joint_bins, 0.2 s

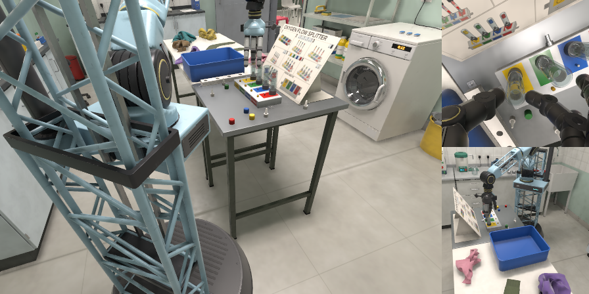R joints -22 49 -42 82 34 62 140, 830 -45 949, 0 0 -100, -97 -24 0, 28, tips 0 -27 175, 30 94 176, 0 24 178, -30 95 177. Torso joints 463. Base. Camera -334 -398 1290, 72 35 -60, 40 -91 -5

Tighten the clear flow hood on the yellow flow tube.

128 126 127 127 127 131 129 68 128 122 128 128 139 122 128 135 129 128 139 122 128 128 128 128
